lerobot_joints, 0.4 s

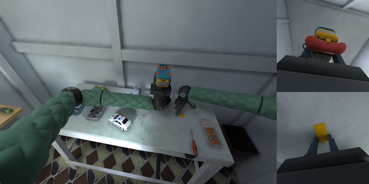R joints 77 44 -99 100 77 -74 -1, 760 -199 12, 0 0 -100, -87 49 0, 33. L joints 68 27 -94 106 -114 -98 99, 651 -28 397, 0 0 100, -1 100 0, 57. Torso joints 670. Base. Head 9 39. Camera 149 12 689, 76 13 -64, 16 -99 0
{"right_j1.pos": 77.2, "right_j2.pos": 43.7, "right_j3.pos": -99.1, "right_j4.pos": 100.5, "right_j5.pos": 76.7, "right_j6.pos": -74.4, "right_j7.pos": -0.9, "right_grip.pos": 30, "left_j1.pos": 67.7, "left_j2.pos": 27.0, "left_j3.pos": -93.9, "left_j4.pos": 105.7, "left_j5.pos": -113.9, "left_j6.pos": -97.8, "left_j7.pos": 98.6, "left_grip.pos": 52, "t1.pos": 669.5, "forward.pos": 0.0, "left.pos": 0.0, "turn_left.pos": 0.0, "pan.pos": 9.4, "tilt.pos": 39.0}

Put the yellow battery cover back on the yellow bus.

{"right_j1.pos": 81.0, "right_j2.pos": 45.9, "right_j3.pos": -97.3, "right_j4.pos": 105.0, "right_j5.pos": 79.7, "right_j6.pos": -78.4, "right_j7.pos": -5.4, "right_grip.pos": 27, "left_j1.pos": 67.8, "left_j2.pos": 27.0, "left_j3.pos": -93.9, "left_j4.pos": 105.8, "left_j5.pos": -113.8, "left_j6.pos": -97.8, "left_j7.pos": 98.6, "left_grip.pos": 43, "t1.pos": 669.2, "forward.pos": 0.0, "left.pos": 0.0, "turn_left.pos": 0.0, "pan.pos": 9.4, "tilt.pos": 39.0}
